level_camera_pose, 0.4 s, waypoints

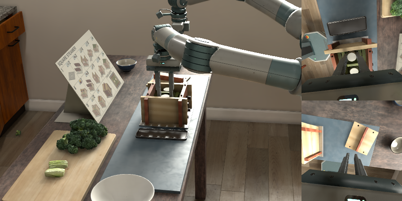R 89 812 2106, 0 100 0, 20 0 98, 20. L 14 859 1794, 0 100 0, -98 0 20, 36. Base. Camera 976, -2 44 90, 100 5 0
R522703777500600500520500598020 L504715699500600500402500520036 B500500500

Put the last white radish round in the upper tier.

L504715699500600500402500521046
